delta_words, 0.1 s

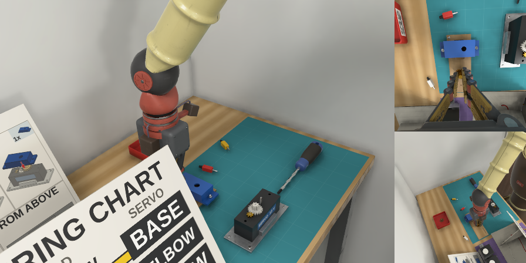R -85 558 618, 1 100 0, 78 -1 -62, 9. Camera 613, -3 55 84, 100 5 0

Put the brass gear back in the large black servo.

R right 1 up 25 tipaway 0 close 9
